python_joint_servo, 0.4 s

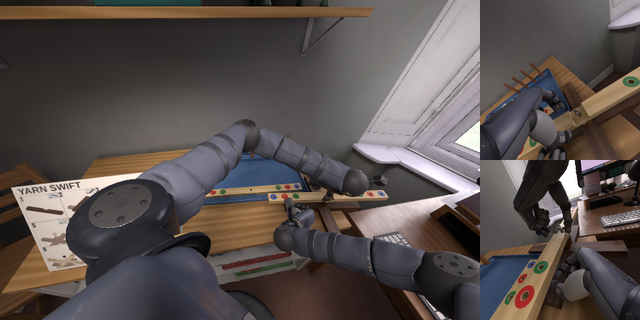R joints 75 -12 -130 83 -164 81 13, 522 147 34, 55 58 -60, 74 -68 1, 1, tips 19 34 124, 17 56 124, 6 44 73, -10 41 65, -21 39 58. L joints 81 21 -99 90 48 -93 122, 592 100 110, 6 -6 -100, -67 -74 1, 45, tips 15 -17 125, 23 -76 125, 6 -77 125, -10 -41 66, -21 -40 59. Torso joints 702. Base. Head 46 44. Camera 105 58 638, 50 52 -69, 72 -69 0
right.servo_j([1.316, -0.208, -2.275, 1.451, -2.863, 1.411, 0.229])
right.gripper.move(0.001)
right.move_thumb(0.019, 0.034, 0.124)
right.move_index(0.017, 0.056, 0.124)
right.move_middle(0.006, 0.044, 0.073)
right.move_ring(-0.010, 0.041, 0.065)
right.move_little(-0.021, 0.039, 0.058)
left.servo_j([1.410, 0.362, -1.720, 1.563, 0.829, -1.628, 2.132])
left.gripper.move(0.045)
left.move_thumb(0.015, -0.017, 0.125)
left.move_index(0.023, -0.076, 0.125)
left.move_middle(0.006, -0.077, 0.125)
left.move_ring(-0.010, -0.041, 0.066)
left.move_little(-0.021, -0.040, 0.059)
torso.move(0.702)
base.move(0.000, 0.000, 0.000)
head.move(0.803, 0.763)

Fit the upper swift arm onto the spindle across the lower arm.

right.servo_j([1.301, -0.213, -2.281, 1.428, -2.852, 1.388, 0.220])
right.gripper.move(0.006)
right.move_thumb(0.015, 0.032, 0.124)
right.move_index(0.015, 0.061, 0.125)
left.servo_j([1.485, 0.538, -1.714, 1.785, 0.883, -1.701, 2.136])
left.gripper.move(0.044)
left.move_little(-0.022, -0.040, 0.058)
